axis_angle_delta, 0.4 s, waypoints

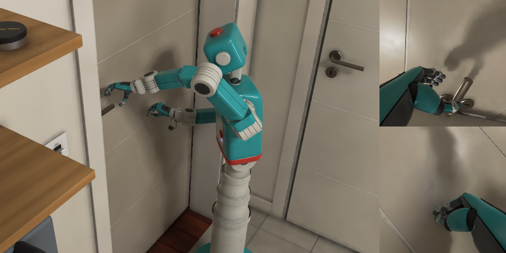R 302 -259 879, 71 -41 -57, 50 -29 82, 0, tips 8 30 81, 16 31 82, 2 32 83, -8 33 80, -18 33 72. L 450 -59 1088, 52 -4 -85, -64 64 -42, 44, tips 10 -4 82, 14 -58 83, 3 -58 83, -8 -58 80, -18 -59 72. Camera 551 1378 1974, -20 -80 -57, -97 22 4

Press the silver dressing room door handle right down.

right thumb: 0.0 0.3 -0.1; index: -0.1 0.0 0.0; middle: 0.1 -0.2 -0.1; ring: 0.0 0.0 0.0; little: 0.0 0.0 0.0
left position: 0.8 -0.2 -1.4; gripper: 4.4; thumb: 0.0 0.0 0.0; index: 0.0 0.0 0.0; middle: 0.0 0.0 0.0; ring: 0.0 0.0 0.0; little: 0.0 0.0 0.0
